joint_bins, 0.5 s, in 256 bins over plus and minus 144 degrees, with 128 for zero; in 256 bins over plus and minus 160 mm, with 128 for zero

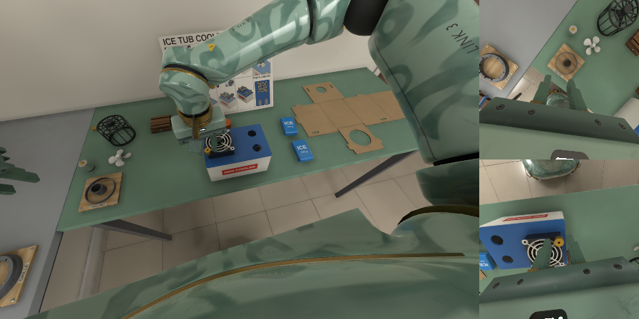R joints 115 11 -111 104 -102 82 -119, 419 -3 154, 2 1 -100, -7 100 1, 31. L joints 107 86 -91 133 -136 107 36, 399 384 211, 28 12 -95, 40 -92 0, 32. Torso joints 299. Base. Camera 147 -19 519, 50 -15 -85, -28 -96 0

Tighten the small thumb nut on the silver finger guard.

129 127 127 128 130 126 99 71 128 128 128 128 128 128 128 74 128 128 128 128
